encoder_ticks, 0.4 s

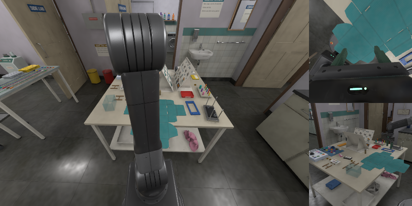R joints -9 17 93 0 69 -37, 468 0 232, 0 0 -100, 73 -69 0, 79. Torso joints 443. Base. Head -4 40. Camera -84 -6 674, 76 -5 -64, -7 -100 0
1943,2247,3105,2048,2839,1624,79,443,0,0,2048,2002,2504

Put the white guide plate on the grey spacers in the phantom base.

1942,2247,3105,2048,2839,1624,79,443,11,126,2032,2004,2504
